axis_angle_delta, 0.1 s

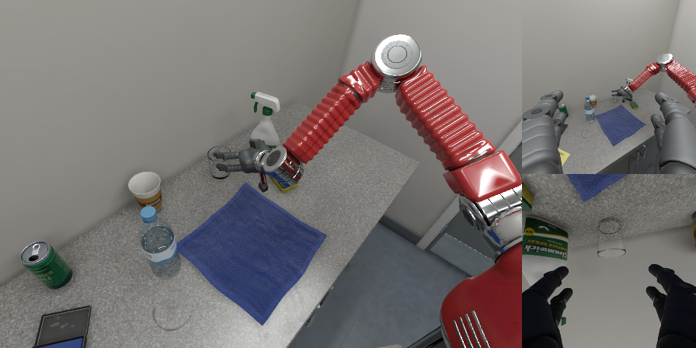R 491 -630 1078, 36 -79 -50, 92 39 4, 115, tips 18 -66 146, 18 65 147, -18 65 147, -18 -65 147. L 443 60 1420, 20 -97 -12, -98 -19 -6, 126, tips 18 74 147, 18 -74 147, -18 -74 147, -18 74 147. Camera 573 22 1672, -16 -68 -72, -98 17 6

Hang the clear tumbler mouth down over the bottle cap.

right position: 0.9 -1.7 -1.9; rotation: -0.77 0.25 0.58 4.3; thumb: 0.0 0.0 0.0; index: 0.0 0.0 0.0; middle: 0.0 0.0 0.0; ring: 0.0 0.0 0.0
left position: 0.0 0.0 0.0; rotation: -0.22 -0.64 -0.74 0.1
